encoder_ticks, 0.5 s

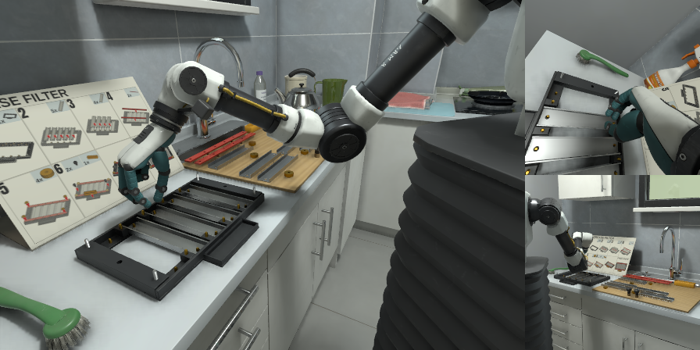R joints 27 20 93 34 -83 -19, 556 -310 85, 0 0 -100, 92 39 0, 8, tips 15 36 123, 23 59 124, 6 60 124, -10 40 65, -21 39 60. Torso joints 356. Base. Camera 481 221 359, -24 -87 -43, -96 28 -2
2351,2280,3107,2431,1104,1830,8,15,36,123,23,59,124,6,60,124,-10,40,65,-21,39,60,356,0,0,2048

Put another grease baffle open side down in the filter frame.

2347,2265,3105,2339,1129,1940,13,15,33,125,24,60,126,6,61,125,-10,40,67,-21,39,59,356,0,0,2048
